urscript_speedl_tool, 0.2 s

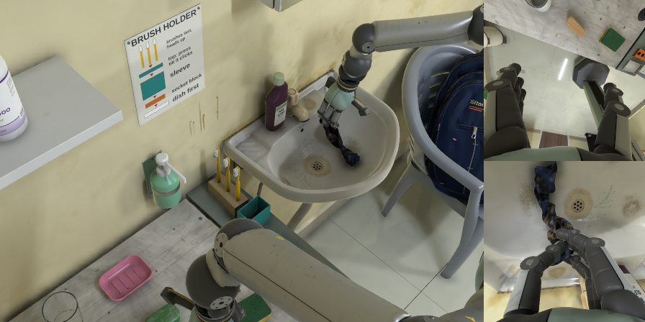R 280 1141 1170, -15 99 7, -70 -6 -71, 0, tips 0 -6 145, 23 -3 144, 0 12 149, -23 -1 144. L -29 922 382, 0 100 0, 53 0 85, 126, tips 0 76 145, 23 -74 147, 0 -74 147, -23 -74 147. Base. Camera 1259, 1 75 66, 100 -1 0

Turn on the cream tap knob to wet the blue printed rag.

speedl(in_tool([-0.154, -0.083, -0.099, -0.21, 0.16, 0.02]), a=5) # right
rq_move(255) # right
set_thumb([0.000, 0.000, 0.000]) # right
set_index([0.000, 0.000, 0.000]) # right
set_middle([0.000, 0.000, 0.000]) # right
set_ring([0.000, 0.000, 0.000]) # right
speedl(in_tool([0.002, 0.000, 0.001, 0.00, 0.00, 0.00]), a=5) # left
rq_move(0) # left
set_thumb([0.000, 0.000, 0.000]) # left
set_index([0.000, 0.000, 0.000]) # left
set_middle([0.000, 0.000, 0.000]) # left
set_ring([0.000, 0.000, 0.000]) # left
set_base([0.000, 0.000, 0.00])
